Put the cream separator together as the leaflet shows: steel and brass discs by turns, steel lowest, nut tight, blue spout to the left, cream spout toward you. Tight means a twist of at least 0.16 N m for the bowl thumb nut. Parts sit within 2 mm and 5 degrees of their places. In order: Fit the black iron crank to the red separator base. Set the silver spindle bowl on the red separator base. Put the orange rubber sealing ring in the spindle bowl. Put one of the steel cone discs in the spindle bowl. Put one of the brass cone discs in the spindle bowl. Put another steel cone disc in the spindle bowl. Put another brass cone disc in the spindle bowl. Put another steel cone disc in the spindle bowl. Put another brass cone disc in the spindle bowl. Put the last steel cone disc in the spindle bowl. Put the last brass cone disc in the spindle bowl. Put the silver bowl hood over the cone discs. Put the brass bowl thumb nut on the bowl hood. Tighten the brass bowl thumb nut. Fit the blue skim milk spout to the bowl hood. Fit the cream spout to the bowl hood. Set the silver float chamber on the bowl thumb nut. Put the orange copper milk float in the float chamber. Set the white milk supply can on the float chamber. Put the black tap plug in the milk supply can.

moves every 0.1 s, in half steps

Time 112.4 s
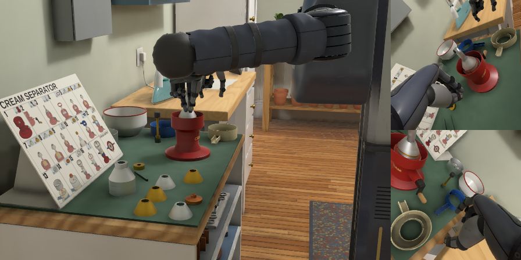C515 R514584688500600501403500478037t515511625i515583626m507543574r490540566l479539560e617519705 L495575597496600508546509412000t515458624i524449626m506449625r490460566l479461560e493524492

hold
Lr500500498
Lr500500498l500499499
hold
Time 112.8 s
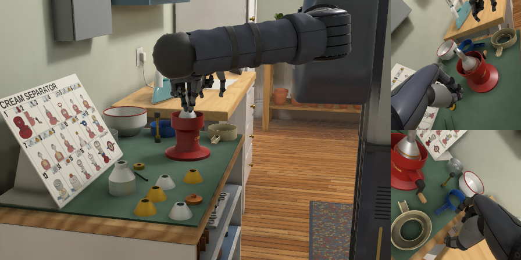C515 R514584688500600501403500478037t515511625i515583626m507543574r490540566l479539560e617519705 L495575597496600508546509412000t515458624i524450625m506450625r490460563l479461557e493524492

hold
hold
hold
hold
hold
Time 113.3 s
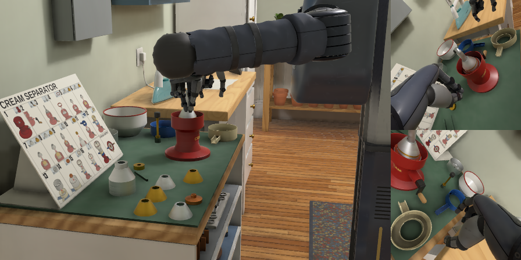C515 R514584688500600501403500478037t515511625i515583626m507543574r490540566l479539560e617519705 L495575597496600508546509412000t515458624i524450625m506450625r490459562l478460557e493524492

hold
hold
L503512493t500498499i500498501m500501500
L504524484498500499500t500502500i500495500m500496500r500500502l501501501
L506542468t500508500i501490501m500491500l501501502
